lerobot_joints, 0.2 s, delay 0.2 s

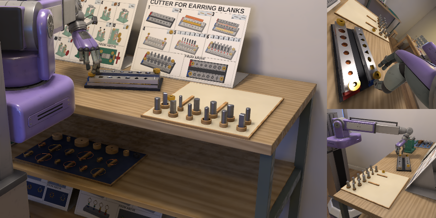R joints -25 83 206 -24 -114 139, 625 179 69, -2 -3 -100, -47 -88 3, 38, tips 15 21 122, 24 74 123, 7 74 123, -8 31 78, -18 32 70. Torso joints 702. Base. Camera -864 -854 626, 83 42 -37, 45 -89 1
{"j1.pos": -25.2, "j2.pos": 82.8, "j3.pos": 205.7, "j4.pos": -24.4, "j5.pos": -113.6, "j6.pos": 139.3, "grip.pos": 41, "thumb_x.pos": 14.5, "thumb_y.pos": 21.2, "thumb_z.pos": 121.6, "index_x.pos": 24.0, "index_y.pos": 74.3, "index_z.pos": 122.7, "middle_x.pos": 6.7, "middle_y.pos": 74.3, "middle_z.pos": 122.6, "ring_x.pos": -8.5, "ring_y.pos": 31.4, "ring_z.pos": 77.7, "little_x.pos": -18.2, "little_y.pos": 32.1, "little_z.pos": 69.9, "t1.pos": 702.2, "forward.pos": 0.0, "left.pos": 0.0, "turn_left.pos": 0.0}

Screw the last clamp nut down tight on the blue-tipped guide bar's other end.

{"j1.pos": -23.9, "j2.pos": 83.6, "j3.pos": 171.3, "j4.pos": -31.7, "j5.pos": -105.9, "j6.pos": 122.6, "grip.pos": 41, "thumb_x.pos": 14.7, "thumb_y.pos": 21.0, "thumb_z.pos": 121.6, "index_x.pos": 24.0, "index_y.pos": 74.4, "index_z.pos": 122.7, "middle_x.pos": 6.7, "middle_y.pos": 74.4, "middle_z.pos": 122.6, "ring_x.pos": -8.5, "ring_y.pos": 31.3, "ring_z.pos": 77.5, "little_x.pos": -17.7, "little_y.pos": 32.3, "little_z.pos": 70.3, "t1.pos": 702.2, "forward.pos": 0.1, "left.pos": 0.0, "turn_left.pos": 0.0}
